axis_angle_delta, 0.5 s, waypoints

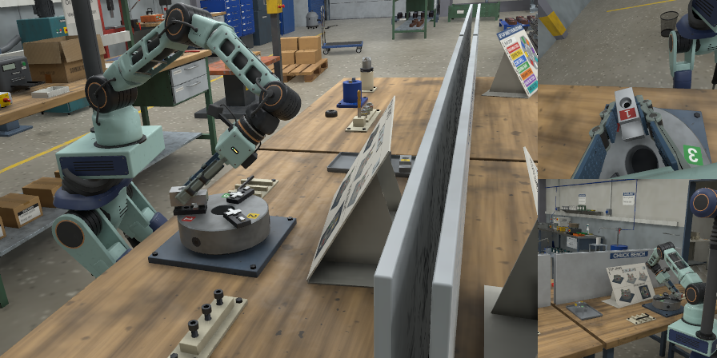R 346 -377 130, -75 -10 -65, -13 99 0, 32. Base. Camera 702 -1385 540, -16 92 -35, 99 14 -7

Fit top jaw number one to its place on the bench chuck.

position: 0.3 0.1 -0.9; rotation: 0.92 0.38 -0.06 1.0; gripper: 0.0
base: 0.0 0.0 0.0
